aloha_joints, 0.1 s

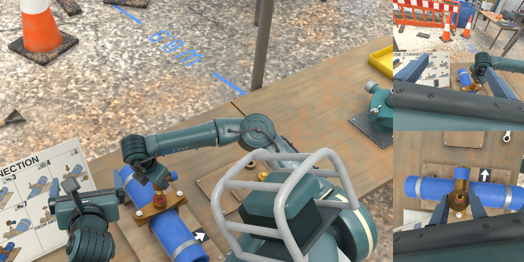R joints 117 -13 -104 62 -71 103 141, 460 60 243, 11 -35 -93, -95 -30 0, 36. L joints 25 98 44 124 -72 72 30, 330 291 535, 90 -33 -29, -35 -94 -1, 110. Torso joints 342. Base. Camera -317 457 1327, 58 -39 -71, -54 -84 2
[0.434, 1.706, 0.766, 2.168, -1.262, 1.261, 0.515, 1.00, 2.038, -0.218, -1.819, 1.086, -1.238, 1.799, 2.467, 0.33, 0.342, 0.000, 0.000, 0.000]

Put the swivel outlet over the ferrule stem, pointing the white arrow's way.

[0.435, 1.705, 0.766, 2.169, -1.262, 1.262, 0.515, 1.00, 2.036, -0.217, -1.820, 1.087, -1.240, 1.798, 2.466, 0.00, 0.342, 0.000, 0.000, 0.000]
